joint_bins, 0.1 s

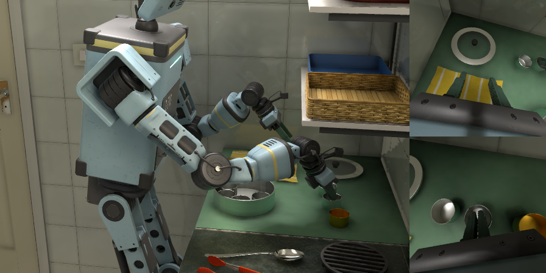R joints 52 5 -42 66 27 -66 7, 614 -41 41, 48 26 -84, 49 -87 1, 4. L joints 19 13 -12 124 5 -93 16, 467 235 127, 65 0 -76, -1 -100 -1, 50. Torso joints 515. Base. Camera 448 -1651 811, -14 93 -34, 99 15 0

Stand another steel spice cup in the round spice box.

128 128 128 127 128 129 128 83 128 128 128 128 128 128 128 117 128 128 128 128
